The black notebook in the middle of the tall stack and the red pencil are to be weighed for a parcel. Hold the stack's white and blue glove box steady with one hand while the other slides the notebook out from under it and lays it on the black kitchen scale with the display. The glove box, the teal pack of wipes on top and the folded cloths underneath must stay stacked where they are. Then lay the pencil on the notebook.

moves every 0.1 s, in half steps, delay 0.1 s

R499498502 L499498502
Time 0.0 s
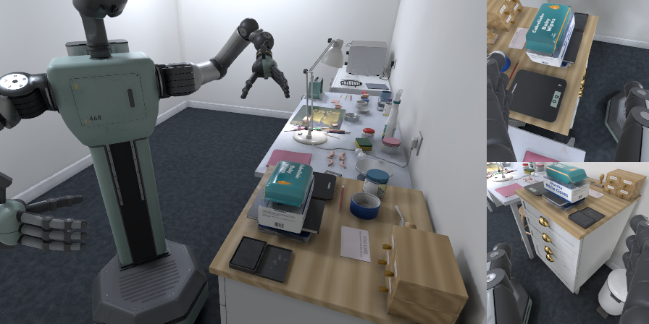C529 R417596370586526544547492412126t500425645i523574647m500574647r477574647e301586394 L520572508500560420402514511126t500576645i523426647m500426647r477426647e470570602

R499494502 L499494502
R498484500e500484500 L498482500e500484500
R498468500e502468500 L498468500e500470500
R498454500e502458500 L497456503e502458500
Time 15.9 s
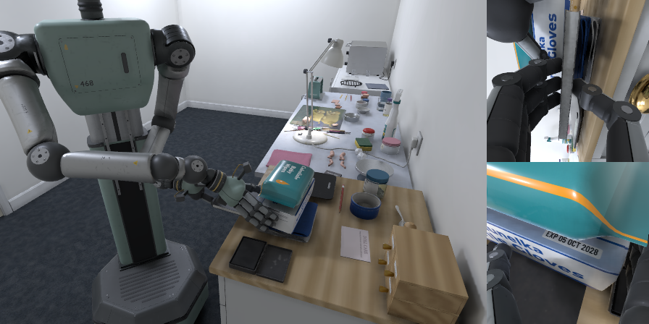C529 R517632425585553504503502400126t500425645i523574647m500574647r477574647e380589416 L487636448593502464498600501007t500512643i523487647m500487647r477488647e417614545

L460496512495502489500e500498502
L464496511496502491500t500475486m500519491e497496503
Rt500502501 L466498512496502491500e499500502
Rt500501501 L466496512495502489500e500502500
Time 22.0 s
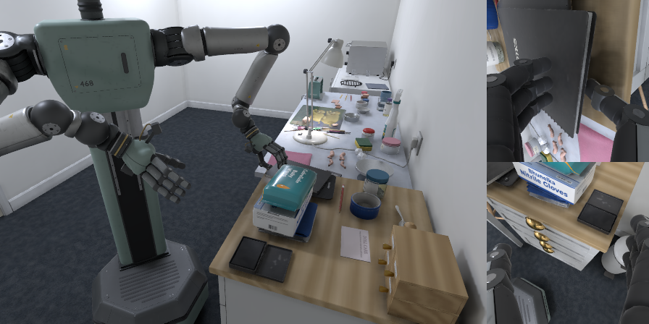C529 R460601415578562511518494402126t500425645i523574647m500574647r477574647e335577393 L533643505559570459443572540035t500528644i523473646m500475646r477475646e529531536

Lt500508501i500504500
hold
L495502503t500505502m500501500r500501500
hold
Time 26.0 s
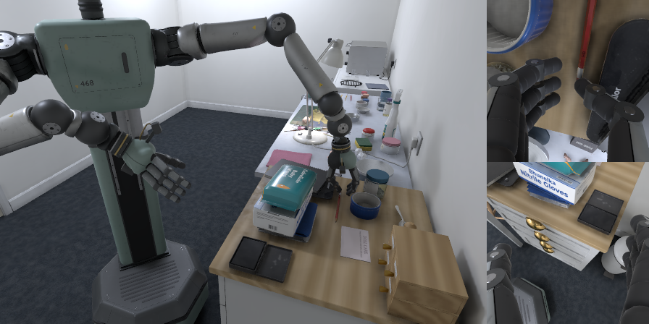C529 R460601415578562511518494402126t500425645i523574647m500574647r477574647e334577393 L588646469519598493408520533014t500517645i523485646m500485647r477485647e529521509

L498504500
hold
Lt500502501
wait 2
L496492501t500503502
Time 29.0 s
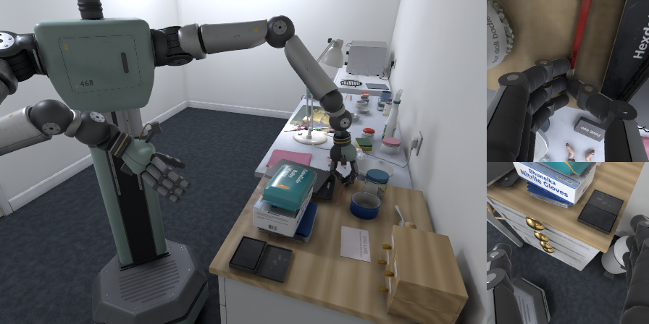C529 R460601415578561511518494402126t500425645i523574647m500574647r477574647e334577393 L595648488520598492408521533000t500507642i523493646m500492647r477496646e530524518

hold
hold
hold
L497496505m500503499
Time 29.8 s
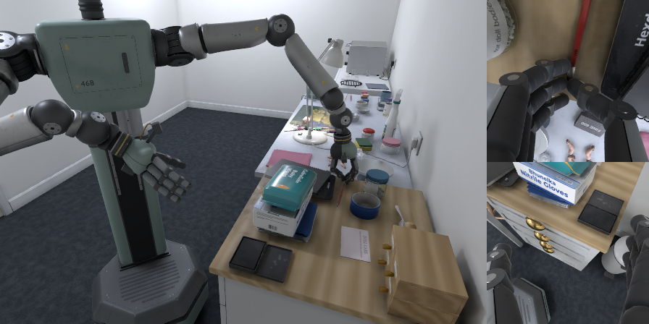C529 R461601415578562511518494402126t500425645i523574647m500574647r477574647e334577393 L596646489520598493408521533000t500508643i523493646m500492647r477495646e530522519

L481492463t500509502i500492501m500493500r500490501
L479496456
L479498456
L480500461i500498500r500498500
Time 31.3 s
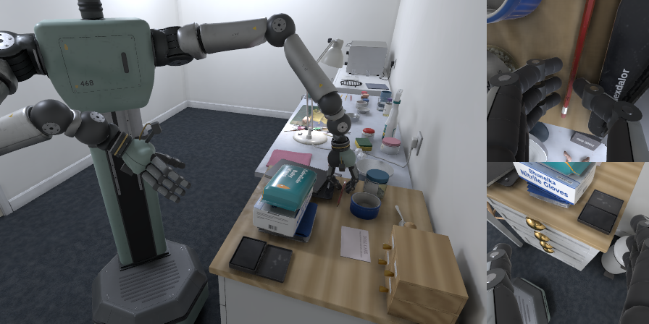C529 R460601415578561511518494402126t500425645i523574647m500574647r477574647e334577393 L590647475520598493408521533010t500514645i523486647m500486647r477486647e530522511

Lt500496501i500506500m500506500r500506500
Lt500496501i500506500m500506500r500505500
Lt500501500i500501499m500501499r500501499
Lt500498498i500501499m500502498r500502498
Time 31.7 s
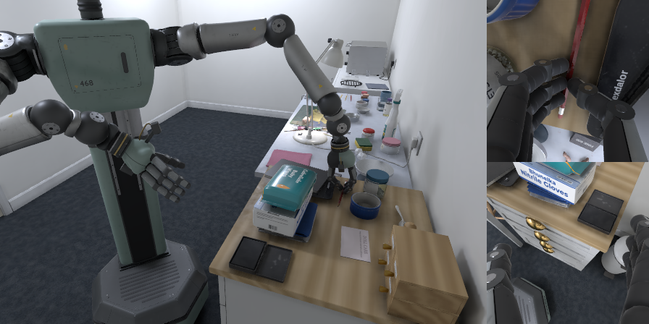C529 R460601415578561511518494402126t500425645i523574647m500574647r477574647e334577393 L590648475520598493408521533000t500508645i523493647m500492648r477491647e530522511

L501506506t500497498m500503498r500503498
L504504518t500496498i500501499e500502498
L508502535
L511502547500498500500t500497499m500504499
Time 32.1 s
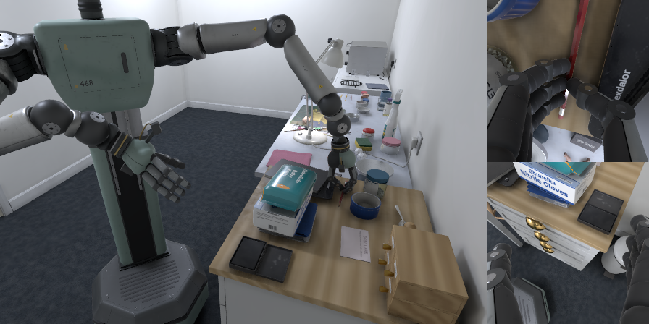C529 R460601415578562511518494402126t500425645i523574647m500574647r477574647e334577393 L590648476520598493408521533000t500507644i523493646m500492647r477491646e530522511

L515502552500494500500
L515502552500490500500
L514502550500488500500
L514502548502486501500e502518526
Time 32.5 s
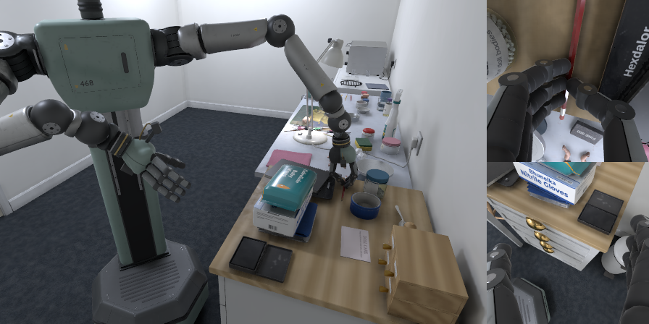C529 R460600415578561511518494402126t500425645i523574647m500574647r477574647e334577393 L594648485520598493407521530000t500507644i523494646m500492647r477491646e530523516

L511504547502486501500
L509504539500488500500
L507502531500490500500
L503502520
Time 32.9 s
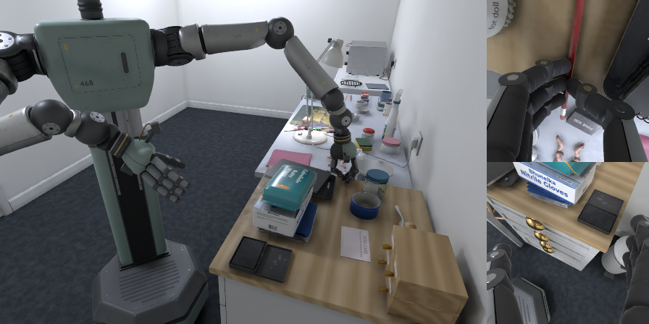C529 R460601415578561511518494402126t500425645i523574647m500574647r477574647e334577393 L597648492520598495405521522000t500507643i523494645m500493647r477492646e530525522

hold
L498502507
hold
Lt500499500i500501500m500503499
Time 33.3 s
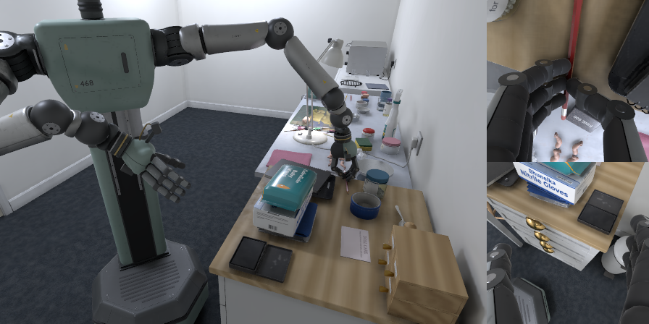C529 R460601415578562511518494402126t500425645i523574647m500574647r477574647e334577393 L598648495520598496404521519000t500507643i523494645m500493647r477492646e530525523

L496498507m500501500r500501500
L496494507t500501500i500499500m500499500r500499500
L497492505
L499492504t500501500i500498500m500499500r500498500
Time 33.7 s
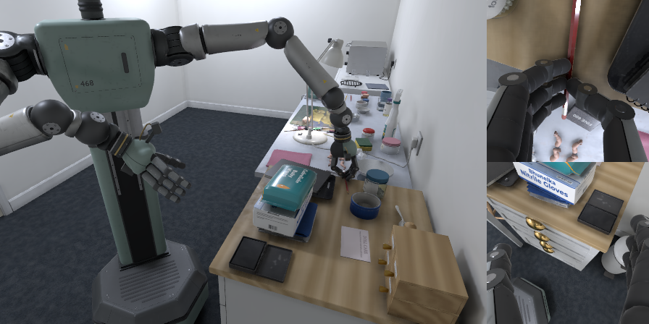C529 R460601415578562511518494402126t500425645i523574647m500574647r477574647e334577393 L598647495520598496404521519000t500507644i523493646m500492647r477492646e530525524

L499494515t500503500i500497500m500497500r500497500
L501496529t500507501i500493501m500493500r500494501
L503498538t500508501i500493501
L506500542500502500500t500507501r500495500
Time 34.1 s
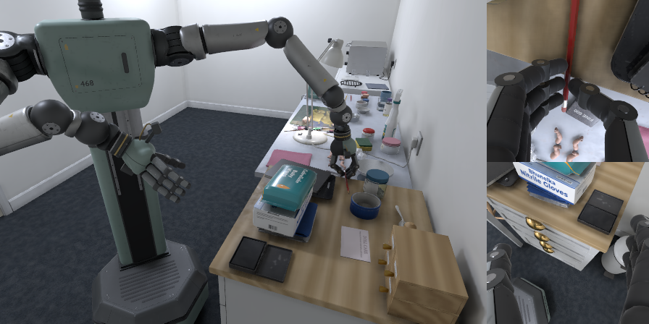C529 R460601415578562511518494402126t500425645i523574647m500574647r477574647e334577393 L598647498520598496404521519002t500510644i523490646m500489647r477489646e530525526

L504504534
L501506522
L499506513t500502500i500499500
L499506504
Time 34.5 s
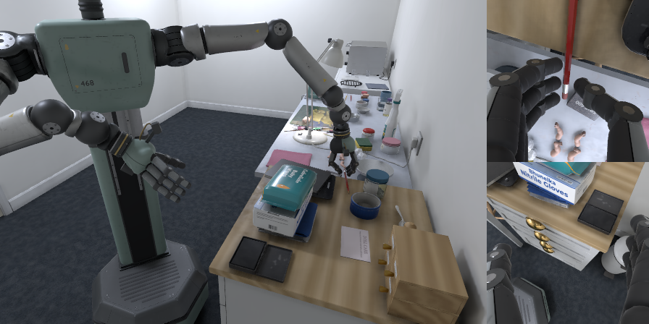C529 R460601415578562510518494402126t500425645i523574647m500574647r477574647e334577393 L600649506520598496404520520014t500516645i523485647m500485647r477484646e530526529

hold
hold
hold
Lt500497500i500504500m500505499r500503500
Lt500496500i500505500m500506499r500504500
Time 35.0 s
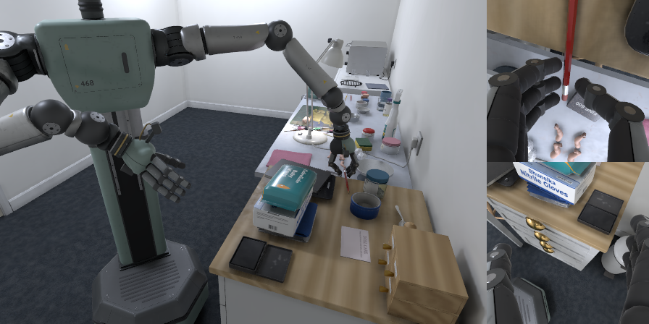C529 R460601415578562511518494402126t500425645i523574647m500574647r477574647e334577393 L600650506520598496404520520015t500517645i523485647m500485647r477484646e530527529

Lt500496500i500505500r500504500
Lt500496500i500505500m500505500r500504500
Lt500496500i500505500m500504500r500504500
Lt500501500i500505500m500499500r500504500
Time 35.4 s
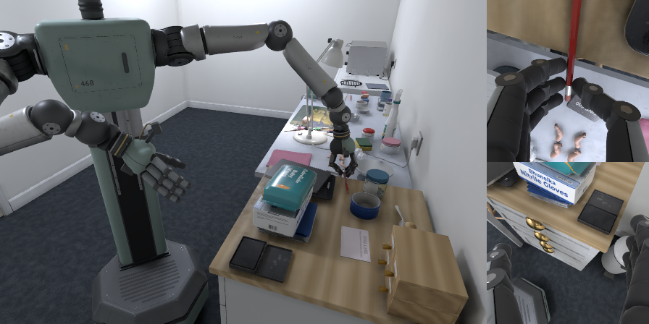C529 R460601415578562511518494402126t500425645i523574647m500574647r477574647e334577393 L600650506520598496404520520006t500514645i523489647m500490646r477488646e530527529

Lt500501500i500505500m500499500r500505500
Li500500499r500505500
Lt500494498i500502499m500503499r500501499
Lt500490496i500503498m500505498r500501498
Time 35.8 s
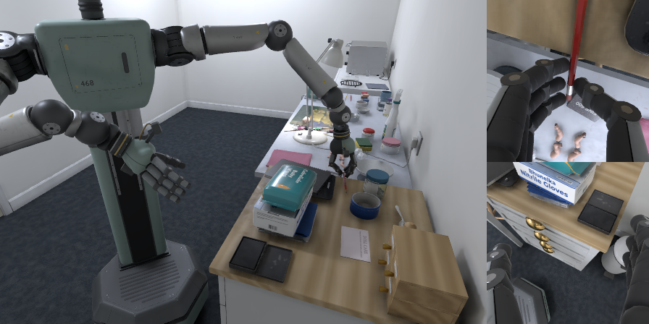C529 R460601415578562511518494402126t500425645i523574647m500574647r477574647e334577393 L600650506520598496404520520008t500515645i523492647m500490647r477492647e530527529

Lt500486495i500506498m500507498r500502498
Lt500488495r500504498
Lt500490496r500505498
hold
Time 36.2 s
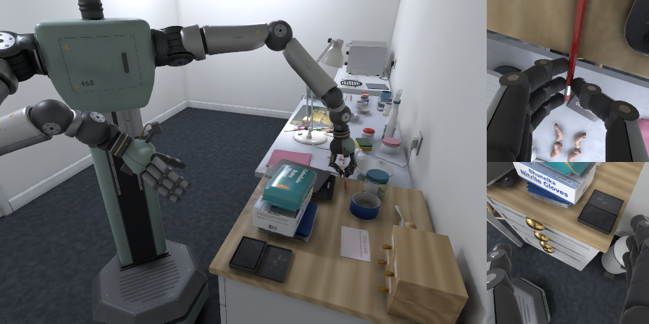C529 R460601415578562511518494402126t500425645i523574647m500574647r477574647e334577393 L600650506520598496404520520003t500512644i523492647m500491647r477491646e530527529

Li500507497m500506497
hold
hold
L496484501
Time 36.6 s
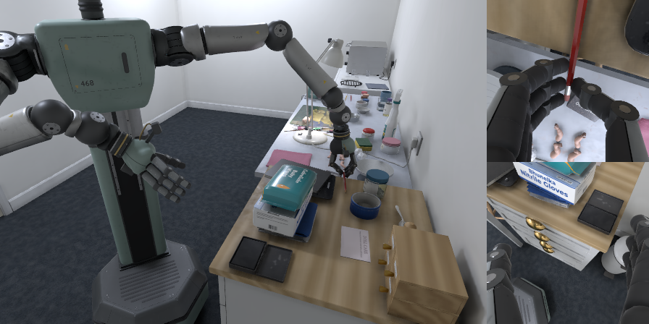C529 R460601415578562511518494402126t500425645i523574647m500574647r477574647e334577393 L600650506520598496404520520003t500512644i523493647m500491646r477491646e530527529

L494472501
L490462500
L484458502e493468514
L473452500e492460516
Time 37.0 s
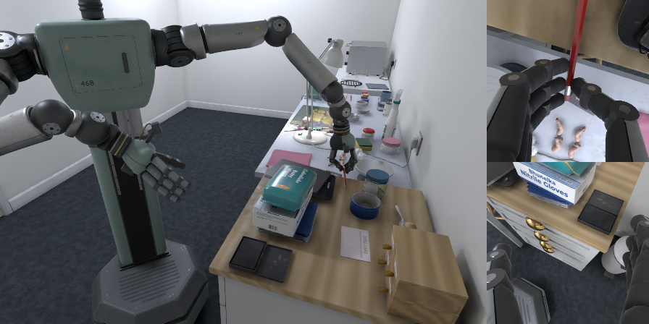C529 R460601415578562511518494402126t500425645i523574647m500574647r477574647e334577393 L599644506520598496404521520003t500512644i523493647m500491646r477491646e530524532

L463452501e489456521
L447458500500494502500e487456522
L433468504501488506500e486458518
L421482505502484508500e487464513
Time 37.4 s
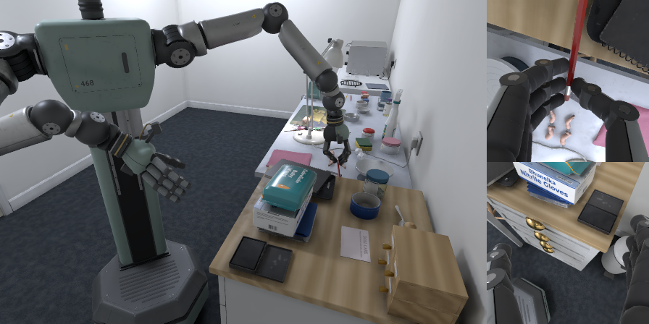C529 R460601415578562511518494402126t500425645i523574647m500574647r477574647e334577393 L590635506520598497403520517003t500512644i523493647m500491646r477491646e527514537

L415492504504480507500e488470511
L411496505504476509500e490476509
L413498506504476509500e492488516
L425500506502480508500e493502524
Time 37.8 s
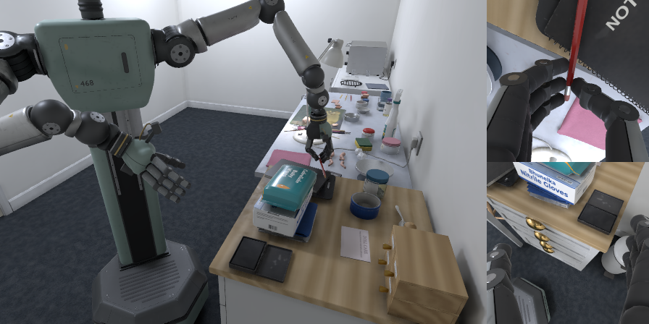C529 R460601415578562511518494402126t500425645i523574647m500574647r477574647e334577393 L572633508514599502401514501003t500512644i523493647m500491646r477491646e524506540

L443498503501484506500e496510526
L450498504501486506500e497526538
L455500502501488506500e497542548
L466502502501492504500e499554546
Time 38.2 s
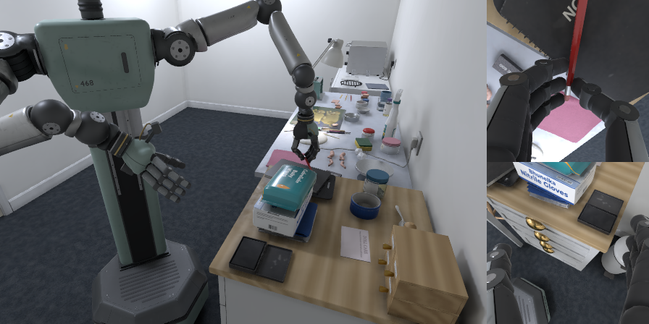C529 R460601415578562511518494402126t500425645i523574647m500574647r477574647e334577393 L560634509509599504401510489003t500512644i523493647m500491646r477491646e522507547

L472502503503494503500e499550537
L474502502503494503500e498550533
L476504502500494502500e497552530
L481510498500496502500e499548521
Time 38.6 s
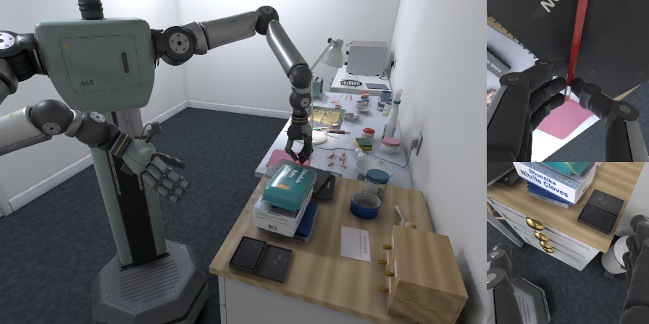C529 R460601415578562511518494402126t500425645i523574647m500574647r477574647e334577393 L554635510507600506402508484003t500512644i523493647m500491646r477491646e521517556

L487514497e503538505
L492516500e504524499
L496514501
L498508500
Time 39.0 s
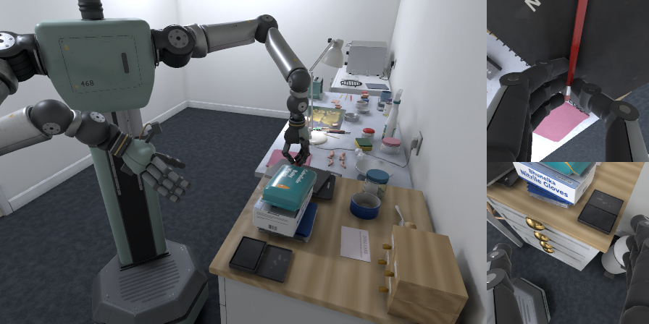C529 R460601415578562511518494402126t500425645i523574647m500574647r477574647e334577393 L552638509506600506402507482003t500512644i523493647m500491646r477491646e521525559

hold
hold
L498496500t500492497i500505498
Lt500496499i500502499m500503499r500502499
L498496500t500501500i500499500m500499500r500499500
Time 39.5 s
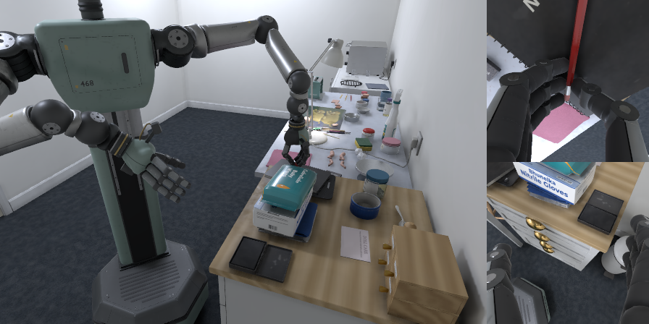C529 R460601415578562511518494402126t500425645i523574647m500574647r477574647e334577393 L552639509506600506402507482003t500512645i523493647m500491646r477491646e521525559

L498494500
Li500499500m500499500r500499500
Lt500501500m500499500r500499500
L497498503t500502500i500498500m500498500r500498500
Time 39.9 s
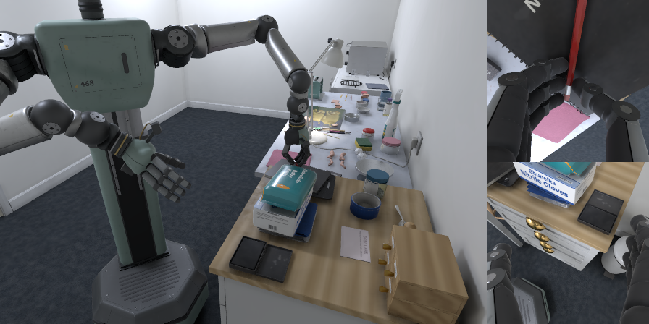C529 R460601415578562511518494402126t500425645i523574647m500574647r477574647e334577393 L552639509506600506402507482006t500514645i523491647m500490647r477489647e521525559

Lt500505500i500496500m500496500r500496500
Lm500496500r500496500
L498498500t500502500i500494500m500496500
Lr500498500
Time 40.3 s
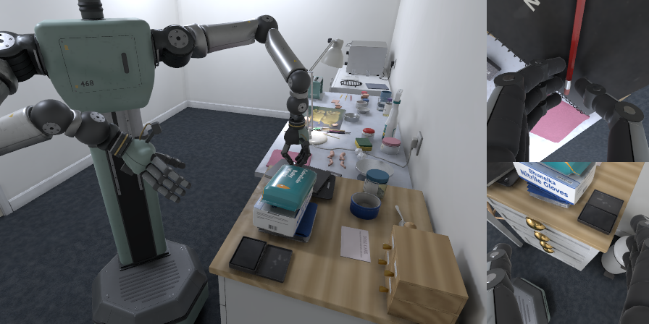C529 R460601415578562511518494402126t500425645i523574647m500574647r477574647e334577393 L552639509506600506402507482014t500517645i523488647m500486647r477486647e521525559

L498496500
L498484500t500501500i500497500m500498500r500498500
L497468503500500498500i500499500
L496452507499504496500t500505500i500496499m500495500r500495500
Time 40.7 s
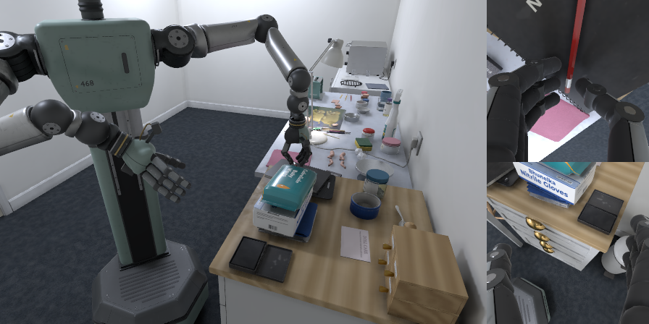C529 R460601415578562511518494402126t500425645i523574647m500574647r477574647e334577393 L552637509506600506402507482016t500518645i523483647m500484647r477484647e521525559

L494442510498508492500t500508500i500493499m500492500r500492500
L493432514499512488500t500511500i500490500m500490500r500490500e473462533
L493424520498518484500t500512500i500488500m500489500r500488500
L493422522496520482500t500511500i500489500m500490500r500490500
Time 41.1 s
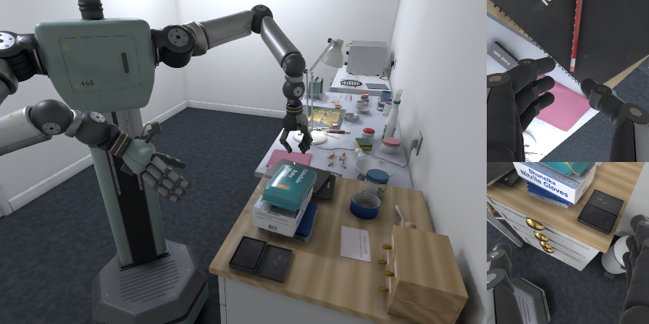C529 R460601415578562511518494402126t500425645i523574647m500574647r477574647e334577393 L551624511514599504402514489032t500526645i523476647m500476647r477476647e516517565

L493422522496520482500r500493500
L492434518498518484500i500496500
L493450514499512488500
L498472509499506494500
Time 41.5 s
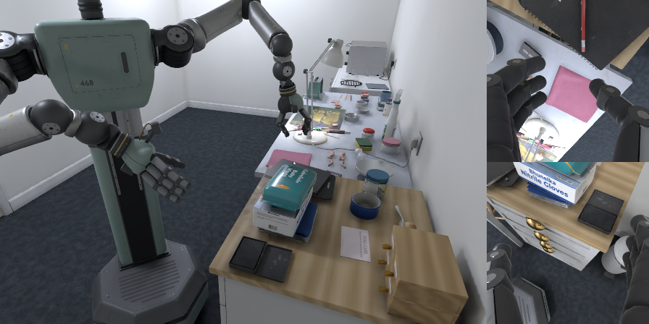C529 R460601415578561511518494402126t500425645i523574647m500574647r477574647e334577393 L550609516526596500404526503049t500534645i523467646m500468647r477468647e505505574

hold
hold
hold
L496498501
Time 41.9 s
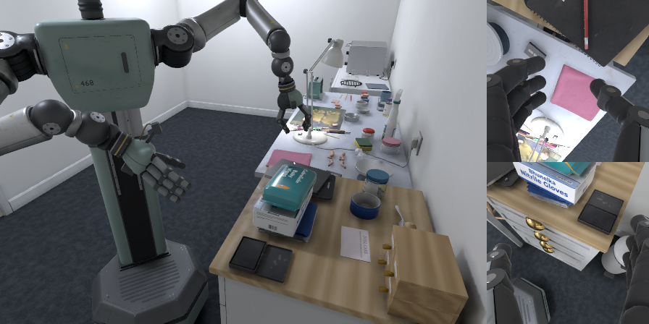C529 R461601415578562511518494402126t500425645i523574647m500574647r477574647e334577393 L550607516527596499404528504050t500535645i523467647m500467647r477467647e502503576

hold
hold
hold
hold
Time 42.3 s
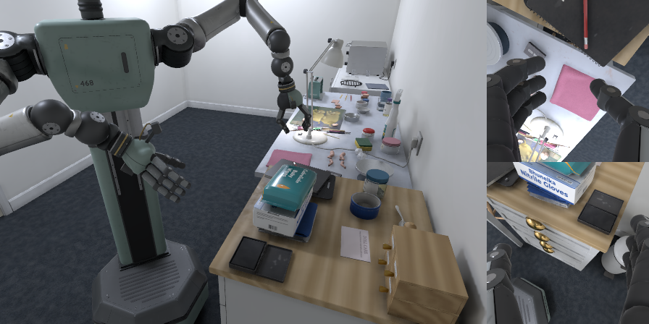C529 R460601415578562511518494402126t500425645i523574647m500574647r477574647e334577393 L550607516528596499404528504050t500535645i523467647m500467647r477467647e502503576

hold
hold
hold
hold
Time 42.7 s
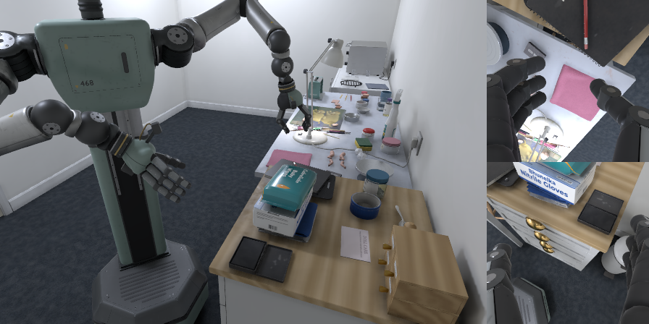C529 R460601415578562511518494402126t500425645i523574647m500574647r477574647e334577393 L550607516527596499404527504050t500535645i523467647m500467647r477467647e502503576

hold
hold
hold
hold
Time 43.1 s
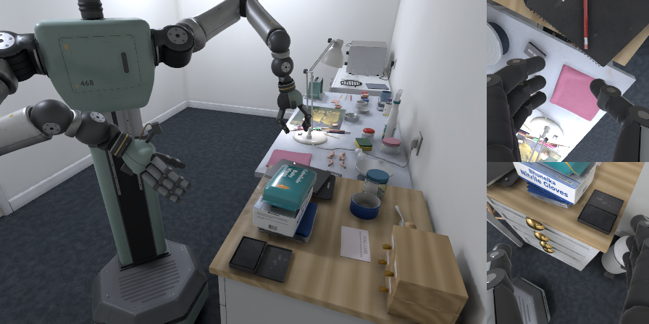C529 R460601415578562511518494402126t500425645i523574647m500574647r477574647e334577393 L550607516527596499404527504050t500535645i523467647m500467647r477467647e502503576

done
